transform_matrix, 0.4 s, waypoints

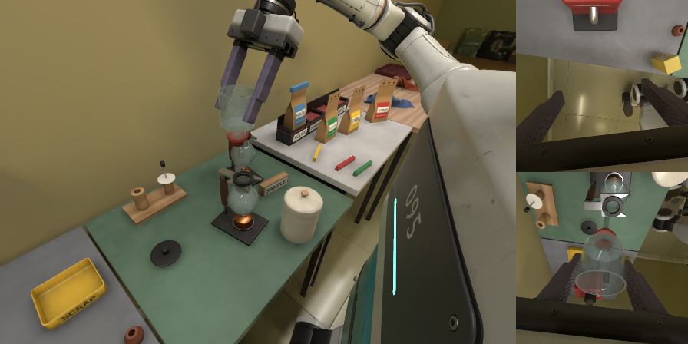R 420 -217 338, 16 48 -86, -95 30 -1, 67. L 387 346 245, 0 0 -100, 0 -100 0, 128. Base. Camera 203 157 523, 32 -73 -61, -90 -43 4
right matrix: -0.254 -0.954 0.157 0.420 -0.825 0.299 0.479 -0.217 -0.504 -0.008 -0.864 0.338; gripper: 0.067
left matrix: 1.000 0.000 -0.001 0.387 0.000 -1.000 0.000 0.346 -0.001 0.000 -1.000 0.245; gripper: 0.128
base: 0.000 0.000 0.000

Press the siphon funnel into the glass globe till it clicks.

right matrix: -0.224 -0.966 0.132 0.407 -0.837 0.260 0.481 -0.220 -0.499 -0.003 -0.867 0.334; gripper: 0.057
left matrix: 1.000 0.000 -0.001 0.387 0.000 -1.000 0.001 0.346 -0.001 -0.001 -1.000 0.245
